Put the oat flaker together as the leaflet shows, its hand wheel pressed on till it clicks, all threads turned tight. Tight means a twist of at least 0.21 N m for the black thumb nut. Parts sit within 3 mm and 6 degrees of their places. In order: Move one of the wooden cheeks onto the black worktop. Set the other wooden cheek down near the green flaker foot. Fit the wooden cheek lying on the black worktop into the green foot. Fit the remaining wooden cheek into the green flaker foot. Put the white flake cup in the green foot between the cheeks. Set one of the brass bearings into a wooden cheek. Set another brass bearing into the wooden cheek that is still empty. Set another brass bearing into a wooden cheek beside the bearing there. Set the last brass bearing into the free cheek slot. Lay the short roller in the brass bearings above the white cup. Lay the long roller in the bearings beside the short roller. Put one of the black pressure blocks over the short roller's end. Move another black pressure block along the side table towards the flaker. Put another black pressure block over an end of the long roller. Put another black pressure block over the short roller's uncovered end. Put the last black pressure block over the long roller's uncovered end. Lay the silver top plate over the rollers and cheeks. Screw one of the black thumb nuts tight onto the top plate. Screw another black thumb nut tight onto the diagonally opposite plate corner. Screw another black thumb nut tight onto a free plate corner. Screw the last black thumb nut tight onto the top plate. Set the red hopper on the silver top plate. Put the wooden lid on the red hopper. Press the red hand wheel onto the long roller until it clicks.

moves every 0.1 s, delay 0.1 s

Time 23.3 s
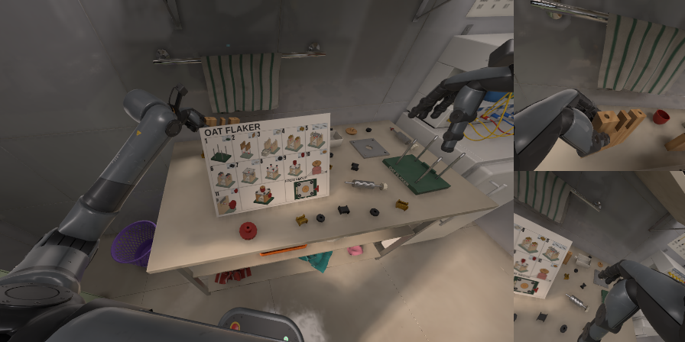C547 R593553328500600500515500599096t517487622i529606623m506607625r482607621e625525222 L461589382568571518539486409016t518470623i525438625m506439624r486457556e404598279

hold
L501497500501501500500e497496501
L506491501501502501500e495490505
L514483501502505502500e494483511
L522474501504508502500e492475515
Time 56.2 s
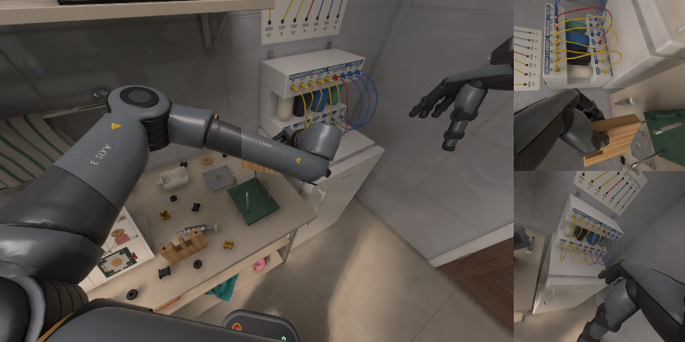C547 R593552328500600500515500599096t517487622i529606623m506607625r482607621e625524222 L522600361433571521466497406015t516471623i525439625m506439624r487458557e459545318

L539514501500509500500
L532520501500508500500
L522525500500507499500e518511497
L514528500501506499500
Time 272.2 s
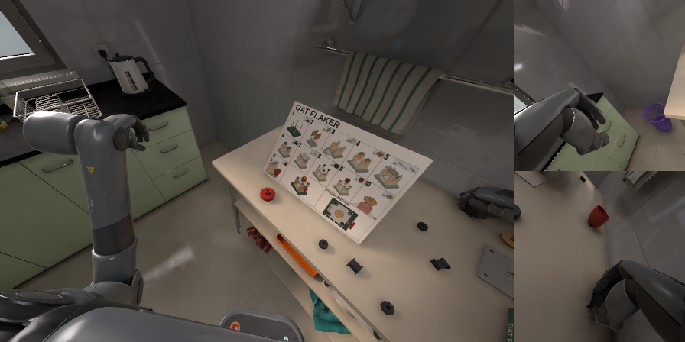C547 R687636331520598506468501595023t516526623i525565625m506565624r487540561e626580243 L416584355496594534511534407014t516469623i525438624m506438624r487460566e426620265

R502481500
R504463499t505532488i498481493m500484493r500501497
R501460490497499499500t504525492i499485495m500488495e509481486
R497468478494497498500r500501498
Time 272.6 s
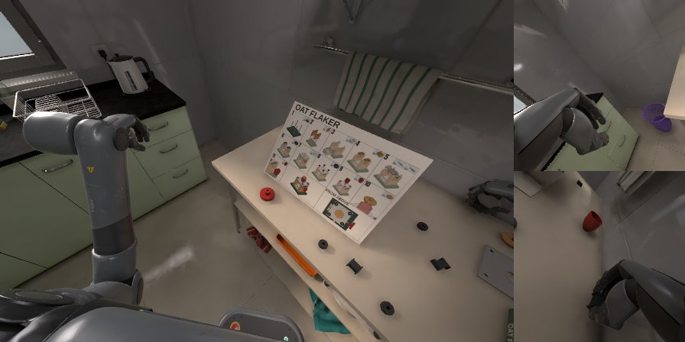C547 R687624329521598505468502595023t516525623i525565625m506565624r487541558e628575240 L416584355496594534511534407014t516469623i525438624m506438624r487460566e426620264

R490478467491496497500t504527491i499484495m500487495r500501498
R484485465490496497500t505531489i499482494m500485494
R487492477t505534487i498481493m500484493r500501499
R494497492498499500500t506536486i498480493m500483493
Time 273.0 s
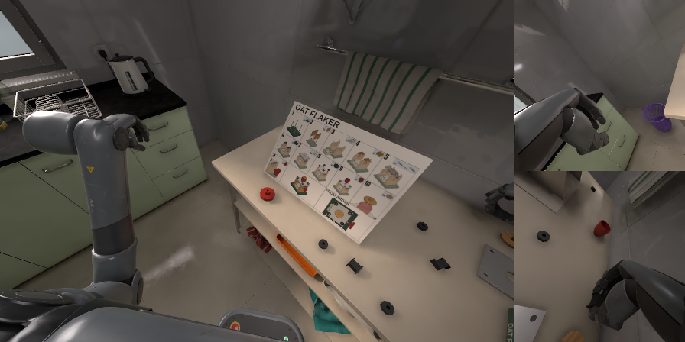C547 R683617316525597495463515592023t516525623i525565625m506565624r486542557e631569226 L416584355496594534511534407014t516469623i525438624m506438624r487460566e426620265

Rt505533487i498481493m500485493
R501501501499500500500t504526492i499485495m500488495
hold
R500500499
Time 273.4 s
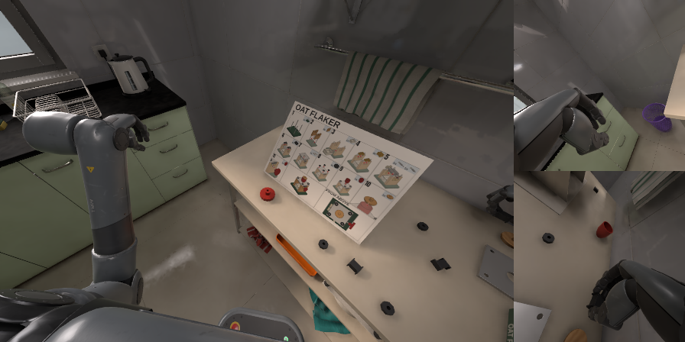C547 R683617316525597494463516592023t517525623i525565625m506565624r486543556e631568226 L416584355496594534511534407014t516469623i525438624m506438624r487460566e426620265

hold
Re497514503
R499500501e493528508
Rt504528491i499484495e490533513
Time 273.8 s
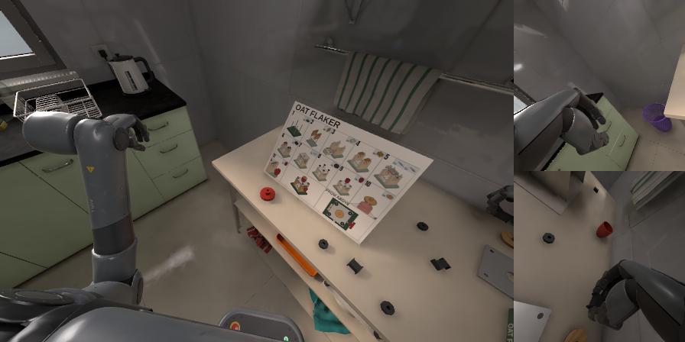C547 R682617316525597494463515592023t517525623i525565625m506565624r486543556e629574227 L416584355496594534511534407014t516469623i525438624m506438624r487460566e426620265

Rt504527491i499485495e489530517
R500500500e487529520
Rt504530490i499483495m500487495e486526522
Rt505533488i498482494m500485494e485523525
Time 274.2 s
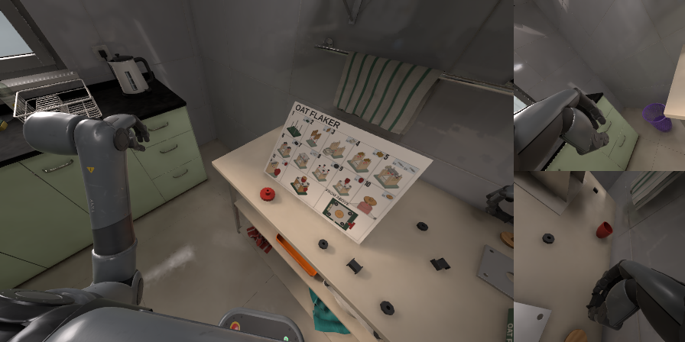C547 R683617316525597494463515592023t517525623i525565625m506565624r486543556e624587235 L416584355496594534511534407014t516469623i525438624m506438624r487460566e426620265

Rt505536486i498480493m500483493e486518523
hold
Rt505533487i498481493m500485493
Rt504526491i499485495m500489495
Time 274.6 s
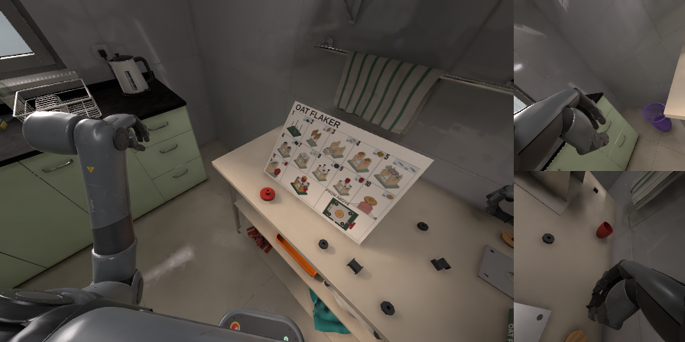C547 R683617316525597494463515592023t517525623i525565625m506564625r486543556e620591241 L416584355496594534511534407014t516469623i525438624m506438624r487460566e426620265

hold
Rt504526492
R498498495500502500500
R496494486502505499500
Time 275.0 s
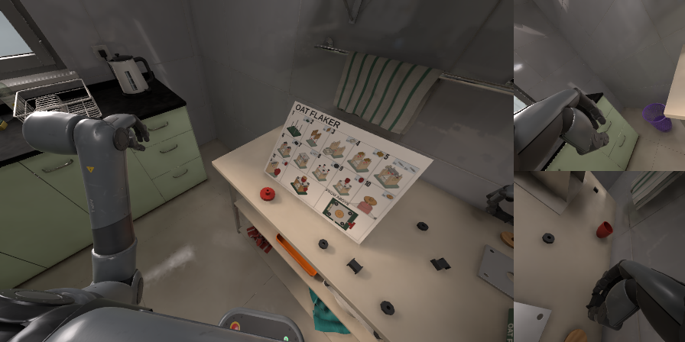C547 R682617315525597494464515592023t517525623i525565625m506564624r486543556e620592240 L416584355496594534511534407014t516469623i525438624m506438624r487460566e426620264

R493489475504509497500
R491484463504514496500t503529491m500488495e486525467
R489481456505517496500t504532489i499483494m500487494
R488480454505517496500t504535486i498481493m500485493
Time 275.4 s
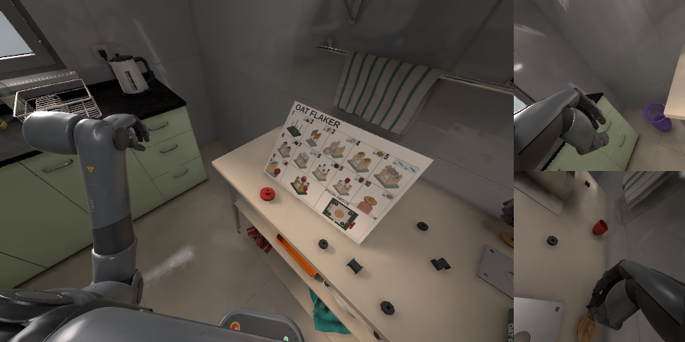C547 R679610301529595495483510598023t517525624i525565625m506564624r486543556e615602227 L416584355496594534511534407014t516469623i525438624m506438624r487460566e426619265

R488480455505517495500t505536486i498480493m500484493
R489481455505518495500
R489481455505518496500
R489481456505517496500
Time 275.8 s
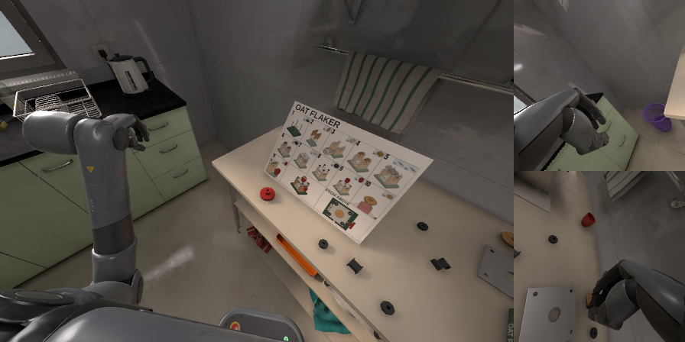C547 R674602281535593495510502600023t517525623i525564625m506564624r486543556e606609214 L416584355496594534511534407014t516469623i525438624m506438624r487460566e426619265

R489481456505517496500
R489481455505517496500e478512486
R488481455505517496500
R488481456505517496500
